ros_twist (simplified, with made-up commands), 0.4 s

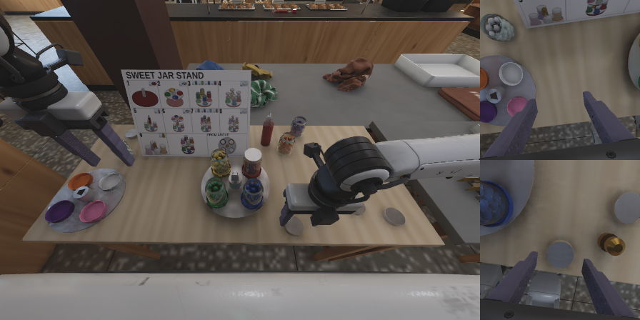R 274 -157 61, 0 0 -100, 0 -100 0, 74. L 380 315 189, 0 0 -100, 1 -100 0, 76. Base. Head 0 53. Camera 144 0 500, 60 0 -80, 0 -100 0

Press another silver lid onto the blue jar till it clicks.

right_twist: {linear: {x: -0.003, y: -0.002, z: -0.045}, angular: {x: 0.00, y: 0.00, z: 0.01}}
right_gripper: {position: 0.074}
left_twist: {linear: {x: 0.000, y: 0.000, z: 0.000}, angular: {x: 0.00, y: 0.00, z: 0.00}}
left_gripper: {position: 0.076}
cmd_vel: {linear: {x: 0.000, y: 0.000}, angular: {z: 0.000}}
head: {pan: 0.00, tilt: 0.00}
